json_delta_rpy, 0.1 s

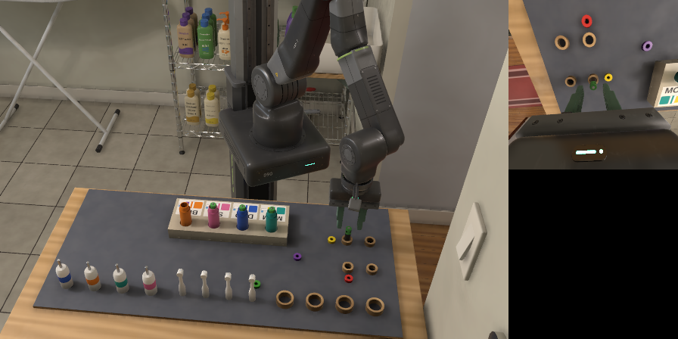R 490 15 74, -1 0 -100, -43 -90 0, 36. Base. Camera 1273 -495 1026, -72 25 -65, 33 94 0

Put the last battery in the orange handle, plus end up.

{"arm": {"position": {"x": 0.0, "y": 0.2, "z": -2.9}}}
